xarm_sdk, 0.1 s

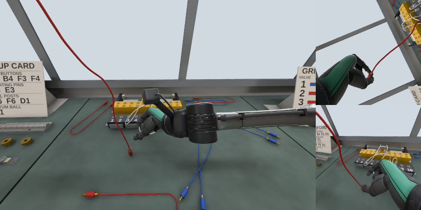R 445 49 146, 0 66 -75, 100 1 1, 18, tips 15 24 124, 15 69 126, 6 44 74, -10 40 66, -22 39 59. L 455 203 534, 72 61 -33, -64 76 -1, 4, tips 16 -32 124, 16 -58 126, 6 -45 63, -10 -43 56, -22 -41 51. Base. Camera 191 -4 429, 81 -4 -58, -4 -100 1
right.set_servo_cartesian([445.0, 49.0, 146.3, 179.6, -41.7, 90.6])
right.set_gripper_position(156)
right.move_thumb(14.8, 23.8, 124.2)
right.move_index(15.3, 69.5, 125.5)
right.move_middle(6.4, 43.5, 73.9)
right.move_ring(-9.7, 40.4, 66.0)
right.move_little(-21.5, 38.8, 59.4)
left.set_servo_cartesian([454.9, 203.4, 534.4, -178.8, 70.5, -138.7])
left.set_gripper_position(34)
left.move_thumb(15.5, -32.5, 124.1)
left.move_index(15.8, -57.9, 125.7)
left.move_middle(6.5, -44.7, 63.4)
left.move_ring(-10.0, -43.0, 56.4)
left.move_little(-22.2, -41.5, 51.3)
base.move(0.0, 0.0, 0.0)

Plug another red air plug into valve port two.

right.set_servo_cartesian([445.1, 49.0, 146.4, 179.6, -41.7, 90.6])
right.set_gripper_position(155)
right.move_thumb(14.9, 23.1, 124.1)
right.move_index(15.3, 69.9, 125.6)
right.move_middle(6.3, 43.6, 74.1)
right.move_ring(-9.7, 40.4, 65.6)
right.move_little(-20.9, 39.5, 58.6)
left.set_servo_cartesian([455.2, 203.4, 527.9, -179.8, 70.2, -139.7])
left.set_gripper_position(0)
left.move_thumb(16.4, -39.4, 122.1)
left.move_index(16.9, -50.1, 123.4)
left.move_middle(6.3, -45.6, 63.1)
left.move_ring(-10.6, -43.0, 57.1)
left.move_little(-22.0, -41.5, 51.7)
base.move(0.0, 0.1, 0.0)
